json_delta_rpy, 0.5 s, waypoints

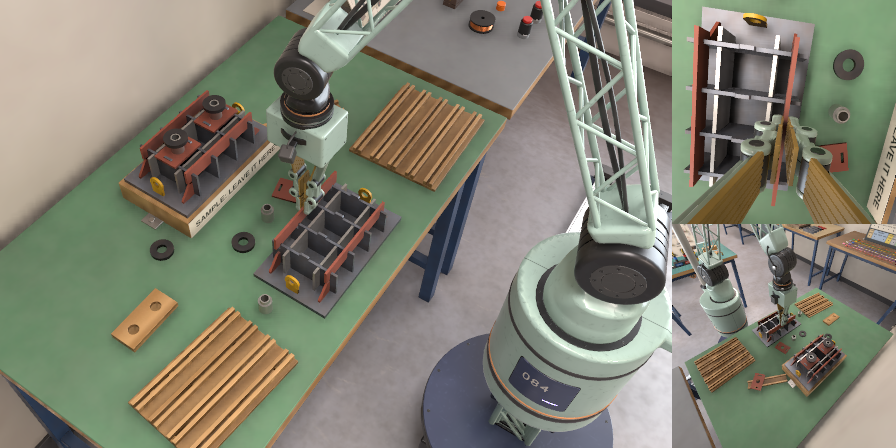R 163 -550 931, 0 0 -100, -1 -100 0, 4. Base. Camera 878 -60 2001, -52 -31 -80, -54 84 3

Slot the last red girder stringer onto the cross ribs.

{"arm": {"position": {"x": -0.4, "y": 0.0, "z": -12.8}, "grip": 0.00}, "base": {"forward": 0.1, "left": 0.0, "turn_left": 0.0}}
